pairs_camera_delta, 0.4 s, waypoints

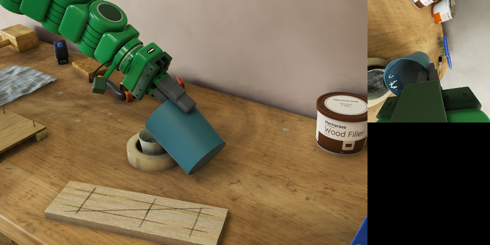R 2 -28 834, 73 67 -11, 39 -54 -75, 8. Camera 531, -3 -87 -50

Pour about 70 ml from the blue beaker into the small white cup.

position x=-2 y=-2 z=+1 rotation rx=+0.6 ry=-0.7 rz=+1.1 grip=-3
